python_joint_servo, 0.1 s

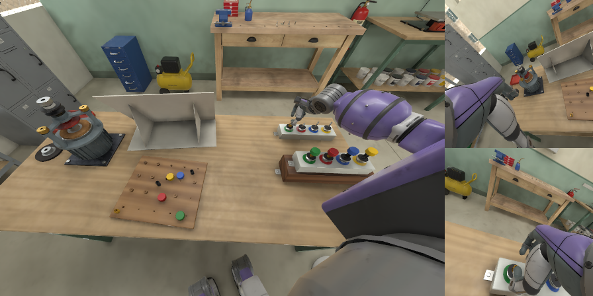R joints 26 71 -13 89 45 -49 60, 484 -531 100, 11 12 -99, 75 -66 0, 15, tips 17 26 106, 18 68 108, 6 44 74, -10 40 66. L joints 81 116 -31 128 106 -69 23, 339 382 429, 0 0 -100, -100 0 0, 96, tips 15 12 123, 21 -106 124, 4 -106 125, -12 -107 122. Torso joints 450. Base. Head -24 53. Camera 146 -30 567, 55 -25 -80, -41 -91 0
right.servo_j([0.457, 1.244, -0.231, 1.557, 0.783, -0.858, 1.048])
right.gripper.move(0.015)
right.move_thumb(0.017, 0.026, 0.106)
right.move_index(0.018, 0.068, 0.108)
right.move_middle(0.006, 0.044, 0.074)
right.move_ring(-0.010, 0.040, 0.066)
left.servo_j([1.406, 2.032, -0.534, 2.226, 1.841, -1.196, 0.405])
left.gripper.move(0.096)
left.move_thumb(0.015, 0.012, 0.123)
left.move_index(0.021, -0.106, 0.124)
left.move_middle(0.004, -0.106, 0.125)
left.move_ring(-0.012, -0.107, 0.122)
torso.move(0.450)
base.move(0.000, 0.000, 0.000)
head.move(-0.420, 0.926)

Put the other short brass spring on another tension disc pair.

right.servo_j([0.468, 1.239, -0.252, 1.659, 0.718, -0.925, 1.141])
right.gripper.move(0.016)
right.move_ring(-0.010, 0.041, 0.065)
head.move(-0.423, 0.926)
